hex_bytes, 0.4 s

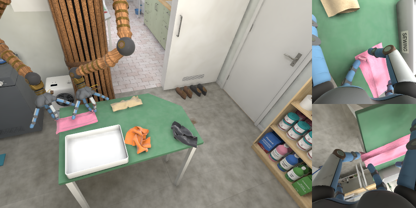R -610 987 798, 31 90 -31, 70 -44 -57, 40, tips 0 -30 179, 146 0 157, 0 30 179, -143 0 160. L -376 988 887, 36 86 -36, 69 -50 -52, 41, tips 0 30 179, 146 0 157, 0 -31 179, -146 0 157. Base. Camera 1860, 7 70 71, 100 -9 0

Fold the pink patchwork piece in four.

7FB80A7788198067E1CB980080080080080080080080080080080080080B82277E8428147E7C9C8008008008008008008008247EF800800800800800800
